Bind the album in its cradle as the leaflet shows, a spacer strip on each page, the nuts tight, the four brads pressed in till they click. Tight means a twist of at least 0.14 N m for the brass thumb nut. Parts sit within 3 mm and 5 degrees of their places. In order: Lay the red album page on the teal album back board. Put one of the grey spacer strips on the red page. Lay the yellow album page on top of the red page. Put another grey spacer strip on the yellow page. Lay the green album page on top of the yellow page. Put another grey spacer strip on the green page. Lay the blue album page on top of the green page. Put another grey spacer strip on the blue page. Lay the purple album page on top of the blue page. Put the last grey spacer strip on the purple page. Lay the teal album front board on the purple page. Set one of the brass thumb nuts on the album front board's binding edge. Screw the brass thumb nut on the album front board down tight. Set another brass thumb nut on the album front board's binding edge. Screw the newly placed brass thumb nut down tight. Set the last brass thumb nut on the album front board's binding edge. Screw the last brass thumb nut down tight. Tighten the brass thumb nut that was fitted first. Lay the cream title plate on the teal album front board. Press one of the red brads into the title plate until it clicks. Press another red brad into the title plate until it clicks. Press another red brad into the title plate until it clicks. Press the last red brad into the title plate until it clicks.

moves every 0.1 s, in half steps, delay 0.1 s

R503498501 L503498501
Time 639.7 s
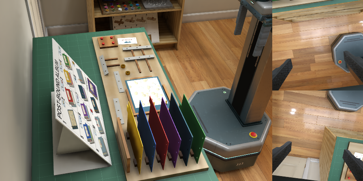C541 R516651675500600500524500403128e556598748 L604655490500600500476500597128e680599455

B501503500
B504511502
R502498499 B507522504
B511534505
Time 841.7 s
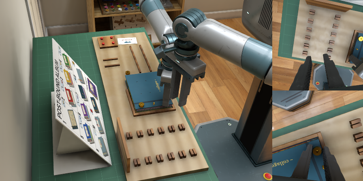C541 R538716478500600500496500400027e520635561 L539671432500600500446500584029e610610385

R502498503500344500500
R501498502500344500500
R501498502500344500500
R501498502500344500500
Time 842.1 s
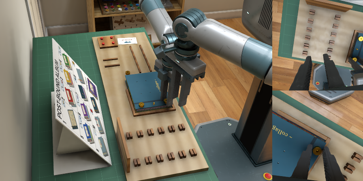C541 R538716478500600500573500431027e520633560 L539671432500600500446500584029e610610385

R502498503500344500500
R502498503500360500500
R501496502500404500500
hold
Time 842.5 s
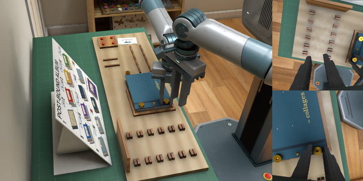C541 R538716478500600500600500501027e520631560 L539671432500600500446500584029e610610385

R499498503
hold
hold
hold
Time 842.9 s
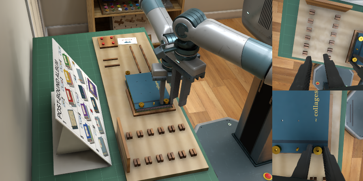C541 R537716479500600500600500509027e520631560 L539671432500600500446500584029e610610385

R502498503500500500473
hold
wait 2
R501498502500518500500
R501498502500562500500
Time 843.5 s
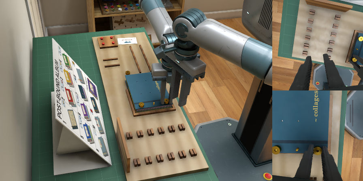C541 R538716479500600500600500509020e520631560 L539671432500600500446500584029e610610385

R501498502500606500500
R501498502500636500500
R501498502500648500500
R501498502500654500500
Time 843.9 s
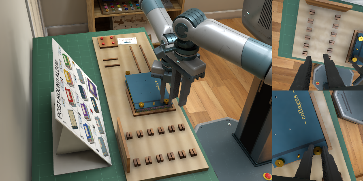C541 R537716479500600500590500455020e520633560 L539671432500600500446500584029e610610385

R501498502500656500500
R502498503500656500500
R504498502500656500500
R503498501500656500500
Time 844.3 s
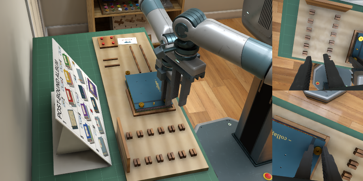C541 R537716479500600500526500403020e520635561 L539671432500600500446500584029e610610385

R503498501500656500500
R503498501500656500500
R503498501500658500500
R503498501500658500500
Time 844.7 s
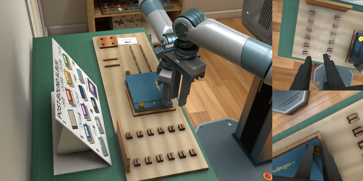C541 R537716479500600500444500417020e520637561 L539671432500600500446500584029e610610385

R503498501500656500500
R503498501500656500500e503516501
R503498501498656501500
R503498501498656501500
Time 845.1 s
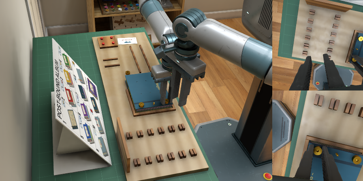C541 R537716479500600501401500488020e521640561 L539671432500600500446500584029e610610385

R502498499498656501500
R502498499498656501500
R502498499498658501500
R500498500498658501500
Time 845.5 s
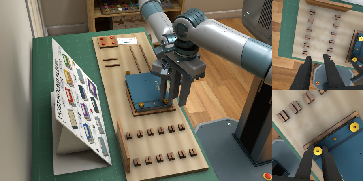C541 R538716479500600500426500567020e521644562 L539671432500600500446500584029e610610385

R500498500498656501500
R500498500498656501500
R500498500500656500500
R501498502500656500500
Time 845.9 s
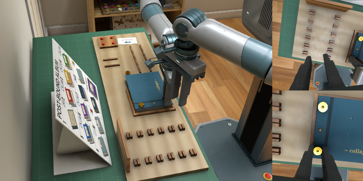C541 R538716479500600500503500600020e522648562 L540671432500600500446500584029e610610385

R501498502500656500500
R501498502500650500500
R501498502500610500500
R501498502500564500510
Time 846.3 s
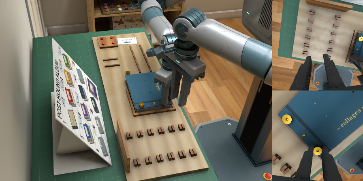C541 R538716479500600500576500565020e524653562 L539671432500600500446500584029e610610385

R501498502500526500507
hold
hold
R502498503500492500500
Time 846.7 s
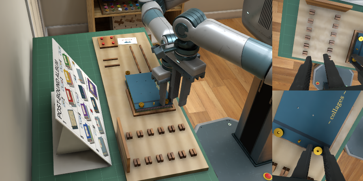C541 R537716478500600500586500550027e524654562 L539671432500600500446500584029e610610385

R502498503500452500500
R502498503500406500500
R501498502498370501500
R499498503498354501500
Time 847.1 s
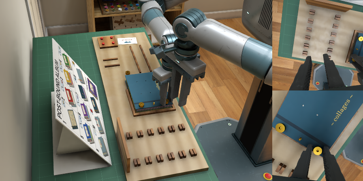C541 R538716478500600500568500573027e523652562 L539671432500600500446500584029e610610385

R501496502500348500500
R502496503500346500500
R501496502500344500500
R502498503500344500500
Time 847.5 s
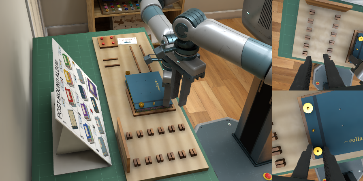C541 R538716478500600500492500600027e522647562 L539671432500600500446500584029e610610385

R499498503500344500500
R501498502500344500500
R501498502499344498500
R501498502499344498500
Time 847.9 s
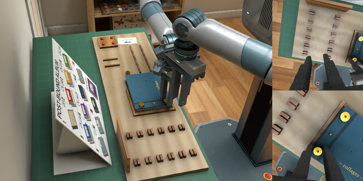C541 R538716478500600500420500560027e521642561 L539671432500600500446500584029e610610385

R502498503500344500500
R502498503500342500500
R502498503500342500500
R501498502500344500500
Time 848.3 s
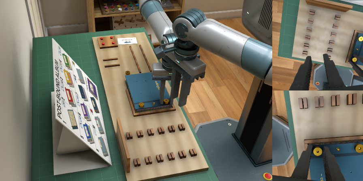C541 R538716479500600500402500478027e521639561 L539671432500600500446500584029e610610385

R501498502500344500500
R499498503500344500500
R499498503500344500500
R501498502500344500500
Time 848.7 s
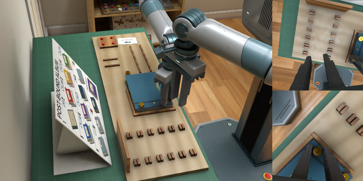C541 R538716478500600500453500412027e520636561 L539671432500600500446500584029e610610385

R502498503500344500500
R502498503500344500500
R502496503500344500500
R502496503500344500500
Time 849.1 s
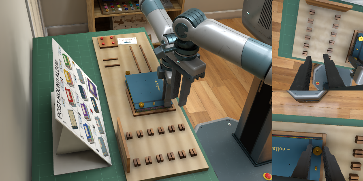C541 R538716478500600500535500406027e520634561 L539671432500600500446500584029e610610385

R502498503500342500500
R501498502500342500500
R501498502500344500500
R501498502500378500500
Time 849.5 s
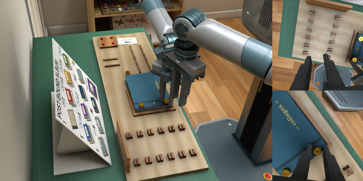C541 R538716479500600500594500466027e520632560 L539671432500600500446500584029e610610385

R501498502501424502500
hold
hold
hold
